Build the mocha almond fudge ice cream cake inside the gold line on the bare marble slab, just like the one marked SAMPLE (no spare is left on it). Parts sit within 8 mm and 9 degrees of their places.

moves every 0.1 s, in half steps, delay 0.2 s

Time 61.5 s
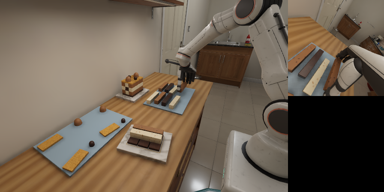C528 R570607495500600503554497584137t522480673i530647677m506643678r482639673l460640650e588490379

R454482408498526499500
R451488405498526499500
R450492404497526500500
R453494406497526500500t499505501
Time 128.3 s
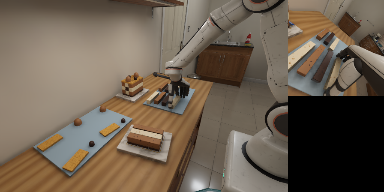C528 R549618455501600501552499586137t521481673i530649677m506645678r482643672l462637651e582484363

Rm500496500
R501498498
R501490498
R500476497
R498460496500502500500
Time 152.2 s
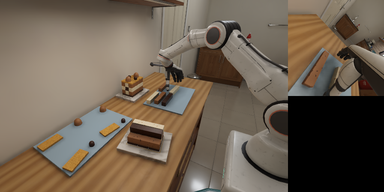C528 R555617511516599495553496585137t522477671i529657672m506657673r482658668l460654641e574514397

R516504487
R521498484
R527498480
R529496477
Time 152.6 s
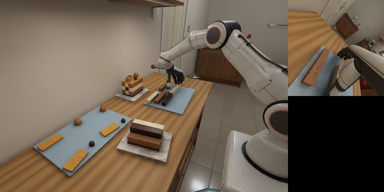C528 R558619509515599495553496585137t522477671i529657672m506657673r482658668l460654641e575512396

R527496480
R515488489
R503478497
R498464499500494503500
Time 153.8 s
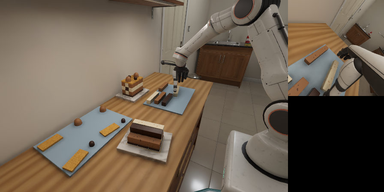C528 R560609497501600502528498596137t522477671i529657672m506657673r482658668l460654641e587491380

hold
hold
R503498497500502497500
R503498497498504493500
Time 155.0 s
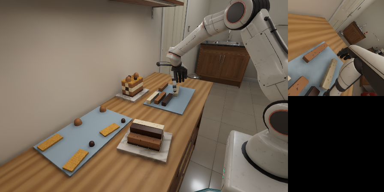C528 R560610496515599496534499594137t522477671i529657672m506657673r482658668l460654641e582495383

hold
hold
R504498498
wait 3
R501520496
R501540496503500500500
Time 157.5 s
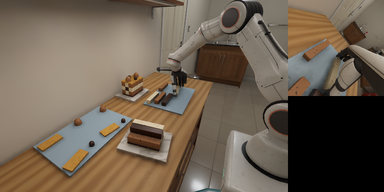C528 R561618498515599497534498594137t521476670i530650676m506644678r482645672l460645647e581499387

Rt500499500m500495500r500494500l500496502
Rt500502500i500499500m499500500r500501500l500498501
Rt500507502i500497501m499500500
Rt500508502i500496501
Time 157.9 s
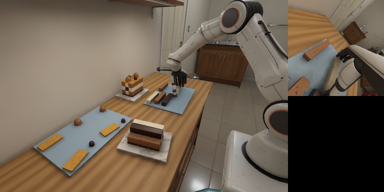C528 R561618497515599497534498594137t521474670i530651676m506640678r482637672l461638650e581499387

Rm500498500
Rt500503501m501496501
Rt499503502i500498502m501493501r500499500l500501500
hold
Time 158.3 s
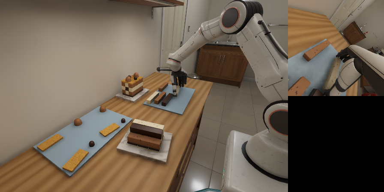C528 R561618497515599497534498594137t522479671i530647677m505643678r482641672l461639650e581499387

Rt499504502r500498500
R500490497t499505501i500498501m500493500
R501482496
R499464494
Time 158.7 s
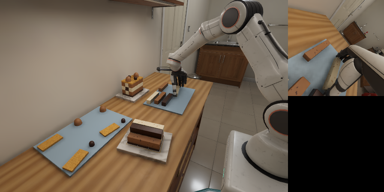C528 R561617497515599496534498594137t522479672i530646678m506642678r482639672l461640650e581499387

R498452490501502498500
R489448473501508498500
R478454451500516500500
R469462428500524500500
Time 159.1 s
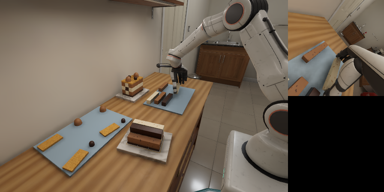C528 R560609495515599497537497593137t522479672i530647678m505642678r482639672l461640650e582495382

R462472411498528499500
R458480403497530500500
R455482401497532500500
R457482402497532497500
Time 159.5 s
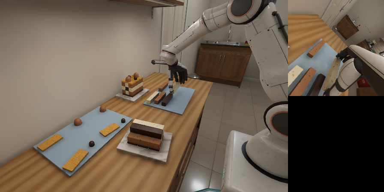C528 R552603477513599494555497584137t522479672i530647678m505642678r482639672l461640650e579490373

R458484400496532499500
R456486399497532500500
R458486400497532500500t498503501i499496501m501493500
R455484401497532500500
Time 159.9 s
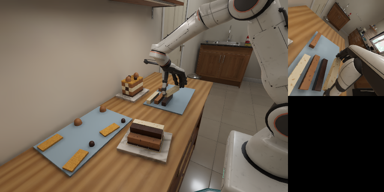C528 R542599455512599492573497568137t522479672i530647678m505642678r482639672l461640650e574488366

R457484402496534499500
R456484399494534501500
R458486400496532502500
R456486399497532500500
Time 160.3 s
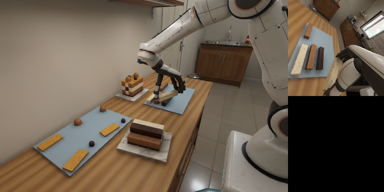C528 R532596434509599489588498547137t521478672i530645678m506642678r482639672l461640650e570487361

R456486399497532500500
R456486399497532500500
R456484399496534502500
R458486400496534502500
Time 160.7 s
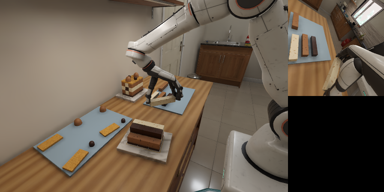C528 R521593412506599487597498525137t521478672i530645678m506642678r482639672l461640650e566487356

R458490400497532500500
R456494399497532500500
R458496400496532502500
R459502402497532503500
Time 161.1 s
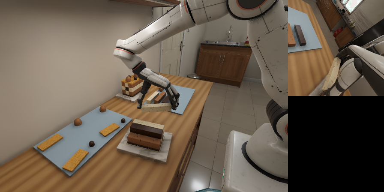C528 R511591390502599486600498500137t521478672i530645678m506642678r482639672l461640650e562488352

R458510403499532502500
R463516410497530500500
R468520422496526502500t500504501i499499500
R476516444497518503500
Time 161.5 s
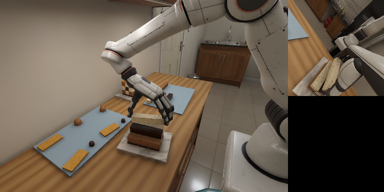C528 R501593369499599486597498476137t521478672i530645678m506642678r482639672l461640650e558490348

R487510466497512503500
R496504483
hold
hold
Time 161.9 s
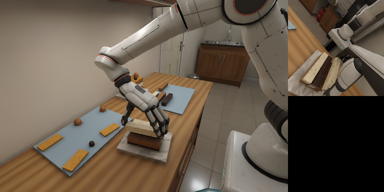C528 R497596360496599486594499467137t521478672i529645678m506642678r482639672l461640650e557490346

hold
hold
hold
R503498503
Ri501498501m500493501
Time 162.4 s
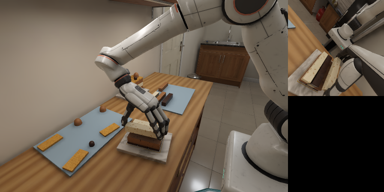C528 R497596360496599485594499467137t521478672i529645678m506642678r482639672l461640650e557490346

hold
hold
R506516502501500498500
R506534505504498498500
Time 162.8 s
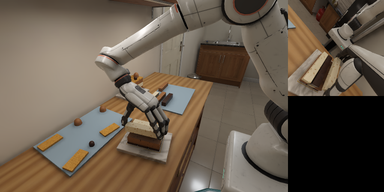C528 R497596361496599485594499467137t521478672i530646678m506642678r482639672l461640650e557490346

R505538507504498498500
R505528504
R505520504
R505512504
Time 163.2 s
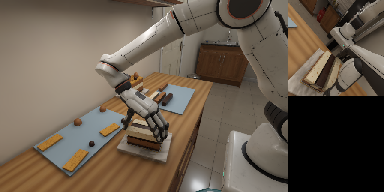C528 R498604362498599487594498467137t521478672i530646678m506642678r482639672l461640650e554493347

R504504501500500500500
hold
hold
R503498503t499503501m500495500
Rt500501500i500499500m500498500
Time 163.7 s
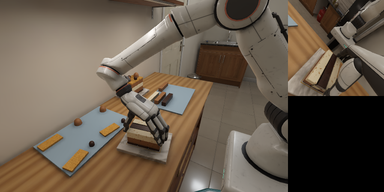C528 R498606362498599488594498467137t521478672i530646678m506642678r482639672l461640650e553493347

Rt500499500i500501500m500501500r500501500
R503498500t500499499m500501500r500502500l500501499
R503496500t500498498i500503499m500502500r500503500l500502499
Rt500497498m500502500r500503500l500503499
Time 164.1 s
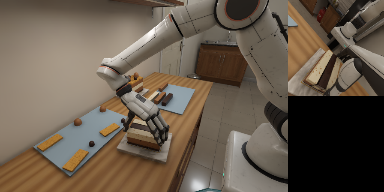C528 R498605362498599488594498467137t521476671i530647677m506643678r482639672l461640650e553493347

R503490500t500495497i500507497m500507499r500507500l500507496
R503482500t500497498i500510495m500512496r500511499l501508495
R503468503t501500500i500507496m500511496r500515496l500508495
R504458511500496500500t501502502l499508495
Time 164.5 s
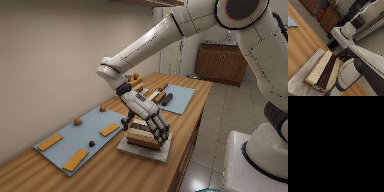C528 R498604362498599488594498467137t521472668i530653675m506650677r482647672l462643648e554493347

R508458528501490498500t500503502
R515466548503482500500t500503502m500501499l499506497
R518474572503474500500
R524482590503466500500l499505497
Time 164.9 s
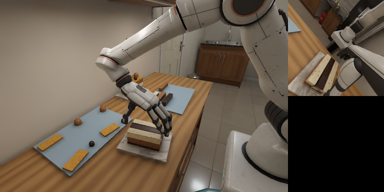C528 R500595368499599488597498475137t521475670i530656673m506657674r482658669l462648645e557491347

R526494597504464498500l499504497
R527498600506464499500
R527502603506462499500l500501499
R528506601506462499500l499504497
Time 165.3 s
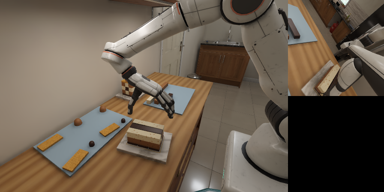C528 R505593389501599490600499501137t521476671i530656673m506657673r482658669l461652643e559490351

R528514598506462499500
R528518598506462502500
R528520601506462502500
R528522601506464502500
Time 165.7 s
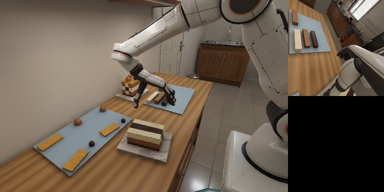C528 R511596411503600493595499530137t521476671i530656673m506657673r482658669l461652643e562490355

R527524600506464502500
R528524601506462502500
R528522598506462502500
R528522598506464502500
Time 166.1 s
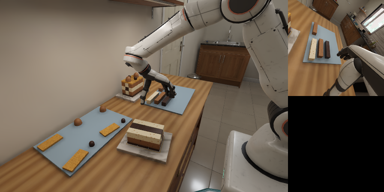C528 R517601434503600496583500555137t521476671i530656673m506657673r482658669l461652643e565490360

R527524600506464502500
R526524597506464505500
R526522591506466505500
R523518579505470504500
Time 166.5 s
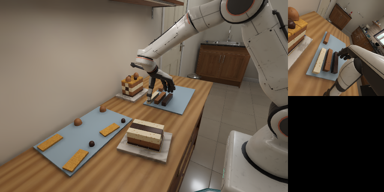C528 R522606456502600498565500576137t521476671i530656673m506657673r482658669l461652643e569490366

R517514558503478503500
R511508537503486503500
R506504515
R503500503504498501500
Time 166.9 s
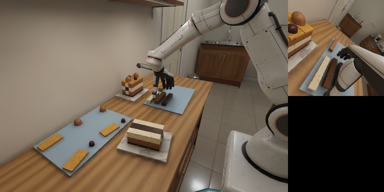C528 R526609469501600499550500587137t521476671i530656673m506657673r482658669l461652643e571492371

hold
hold
hold
hold
